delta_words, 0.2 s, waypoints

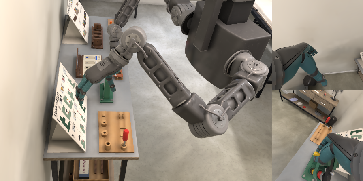R 29 1093 1454, 8 96 25, 14 24 -96, 6, tips 16 31 124, 16 59 125, 6 45 64, -10 43 57. L -49 677 754, 0 100 0, 90 0 43, 96, tips 15 12 123, 21 -106 124, 4 -106 125, -13 -107 122. Base. Camera 1319, 8 65 75, 99 -12 0

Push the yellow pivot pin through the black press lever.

R left 5 close 6t501507498i502492498m500500500r500500499 B500500500
